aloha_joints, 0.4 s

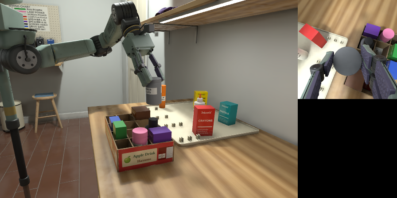R joints -38 97 69 118 87 72 -18, 667 -274 994, 28 -52 -81, -91 -42 -5, 48. Torso joints 616. Base. Camera 495 -831 1082, 26 93 -26, 96 -27 2
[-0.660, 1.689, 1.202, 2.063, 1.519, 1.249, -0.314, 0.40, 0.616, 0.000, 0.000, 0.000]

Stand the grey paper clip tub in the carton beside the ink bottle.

[-0.585, 1.642, 1.256, 2.086, 1.537, 1.227, -0.332, 0.33, 0.617, 0.000, 0.000, 0.000]
